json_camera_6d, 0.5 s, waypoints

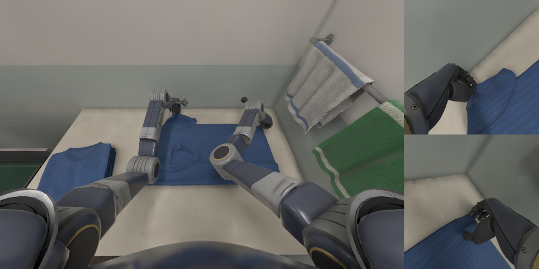R 333 -50 805, 2 57 82, 90 -36 23, 44, tips 15 17 125, 21 76 126, 4 77 125, -13 78 122, -27 79 109. L -149 -128 811, 0 58 82, -17 80 -57, 0, tips 17 -48 121, 22 -59 126, 4 -53 124, -12 -50 122, -28 -52 109. Base. Head 0 54. Camera 1454, 0 -58 -82
{"right": {"position": [0.333, -0.050, 0.805], "rotation": [-0.429, -0.736, 0.524, 0.903, -0.364, 0.228], "gripper": 0.044, "thumb": [0.015, 0.017, 0.125], "index": [0.021, 0.076, 0.126], "middle": [0.004, 0.077, 0.125], "ring": [-0.013, 0.078, 0.122], "little": [-0.027, 0.079, 0.109]}, "left": {"position": [-0.149, -0.128, 0.811], "rotation": [0.986, 0.137, -0.099, -0.169, 0.805, -0.569], "gripper": 0.000, "thumb": [0.017, -0.048, 0.121], "index": [0.022, -0.059, 0.126], "middle": [0.004, -0.053, 0.124], "ring": [-0.012, -0.050, 0.122], "little": [-0.028, -0.052, 0.109]}, "base": [0.000, 0.000, 0.000], "head": [0.000, 0.950]}

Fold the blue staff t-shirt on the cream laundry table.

{"right": {"position": [0.333, -0.045, 0.813], "rotation": [-0.431, -0.735, 0.523, 0.902, -0.366, 0.229], "gripper": 0.046, "thumb": [0.015, 0.017, 0.125], "index": [0.021, 0.077, 0.126], "middle": [0.004, 0.077, 0.125], "ring": [-0.013, 0.078, 0.122], "little": [-0.027, 0.080, 0.109]}, "left": {"position": [-0.149, -0.128, 0.811], "rotation": [0.986, 0.137, -0.098, -0.169, 0.804, -0.570], "gripper": 0.000, "thumb": [0.018, -0.065, 0.111], "index": [0.020, -0.040, 0.118], "middle": [0.004, -0.048, 0.122], "ring": [-0.012, -0.051, 0.122], "little": [-0.028, -0.052, 0.109]}, "base": [0.000, 0.000, 0.000], "head": [0.000, 0.949]}
